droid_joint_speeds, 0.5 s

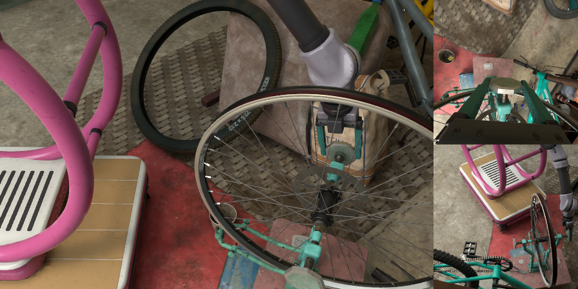R joints -21 113 -39 38 59 33 84, 922 -17 489, 25 -2 -97, 90 -36 24, 68. Camera 637 -709 1203, -1 71 -71, 100 1 0

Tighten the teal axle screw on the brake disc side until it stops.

[0.29, -0.22, 1.17, 0.45, 0.09, -1.58, -0.44, 0.28]
